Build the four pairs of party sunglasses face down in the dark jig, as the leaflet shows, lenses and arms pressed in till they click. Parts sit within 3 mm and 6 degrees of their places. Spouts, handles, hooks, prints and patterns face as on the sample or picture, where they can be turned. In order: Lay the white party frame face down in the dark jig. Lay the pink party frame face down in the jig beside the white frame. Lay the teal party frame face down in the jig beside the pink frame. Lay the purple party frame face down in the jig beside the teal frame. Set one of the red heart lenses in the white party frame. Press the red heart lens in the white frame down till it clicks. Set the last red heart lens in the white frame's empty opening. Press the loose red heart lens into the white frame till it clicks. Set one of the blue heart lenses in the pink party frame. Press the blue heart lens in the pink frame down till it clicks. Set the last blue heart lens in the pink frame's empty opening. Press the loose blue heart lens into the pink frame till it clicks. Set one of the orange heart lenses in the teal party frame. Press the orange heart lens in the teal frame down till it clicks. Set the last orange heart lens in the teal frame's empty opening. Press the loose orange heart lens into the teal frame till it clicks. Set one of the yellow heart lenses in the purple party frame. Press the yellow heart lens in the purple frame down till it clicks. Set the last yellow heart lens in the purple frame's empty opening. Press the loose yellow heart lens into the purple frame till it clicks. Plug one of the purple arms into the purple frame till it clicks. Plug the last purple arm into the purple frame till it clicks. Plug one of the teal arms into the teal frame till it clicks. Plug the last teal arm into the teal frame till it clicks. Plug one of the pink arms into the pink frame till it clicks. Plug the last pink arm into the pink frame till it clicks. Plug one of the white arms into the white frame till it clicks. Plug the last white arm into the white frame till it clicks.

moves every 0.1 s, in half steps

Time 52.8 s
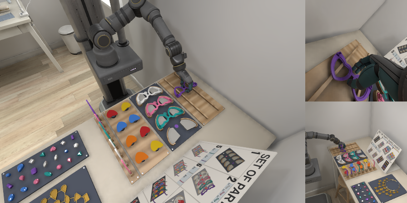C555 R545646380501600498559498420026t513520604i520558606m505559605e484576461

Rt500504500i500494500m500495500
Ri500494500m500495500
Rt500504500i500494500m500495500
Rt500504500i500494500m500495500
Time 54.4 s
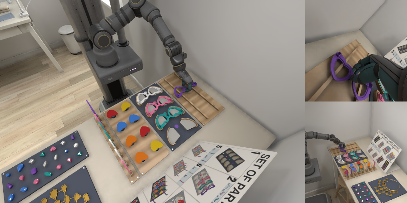C555 R545646380501600498559498420008t513532605i520551605m505554605e484576461

R498492500i499493498
R498484498m500494498
R495470485
R493464468
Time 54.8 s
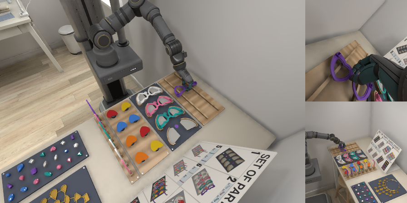C555 R544644379501600498559498420007t512532604i520550605m506553605e483575461

R484466431e512488455
R477476399e520488429
R472486371e525494405
R470494356e526502391
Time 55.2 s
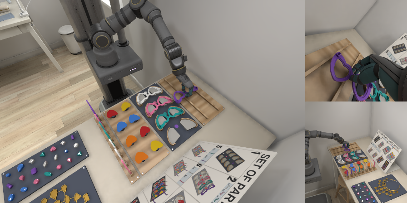C555 R541640363501600499559499420007t513532604i520550605m506553605e486573452

R467498352e521508384
R465500349e516516379
R465498349e508522377
R466500354e500530375
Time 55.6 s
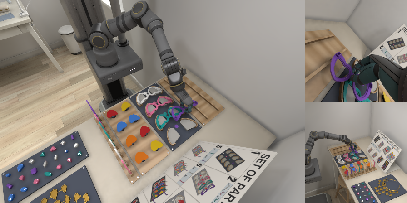C555 R537640340500600499559499420007t513532604i520550605m506553605e489575433

R468504362e493536380
R471510377e487538391
R477516407e486534413
R483520437e488528442
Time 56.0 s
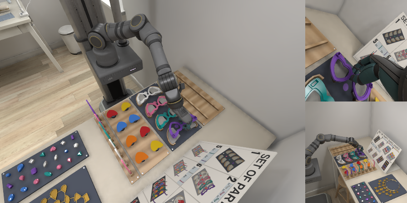C555 R533642321500600499559499420007t513532604i520550605m506553605e488581415

R491516465
hold
hold
hold
R498500500
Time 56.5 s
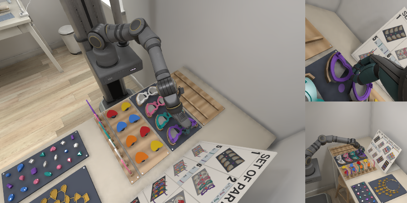C555 R532643318501600498559498420007t513532604i520550605m506553605e487584411

hold
R498500500500502498500
R498508500500506498500
R500516500500508498500
R500520500500508500500
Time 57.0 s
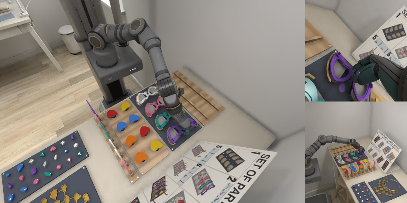C555 R532645318501600499558498418007t513532604i520550605m506553605e487584411

R500516500
hold
R498504500
hold
